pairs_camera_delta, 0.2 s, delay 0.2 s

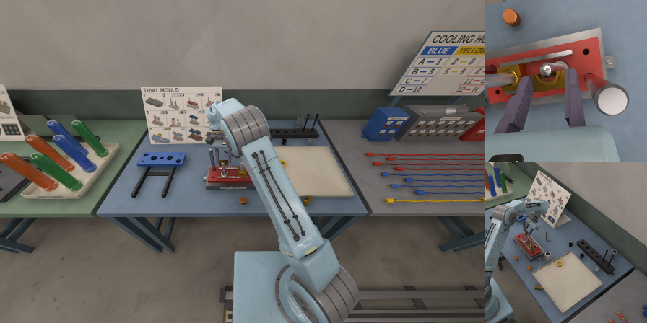R -102 -6 692, 0 99 13, -100 0 -1, 39. Base. Head 0 47. Camera 617, 0 -68 -73

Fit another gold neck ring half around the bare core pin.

position x=-1 y=+14 z=+14 rotation rx=+0.5 ry=+0.3 rz=+0.4 grip=-39 | head pan=-0.1 tilt=+0.0
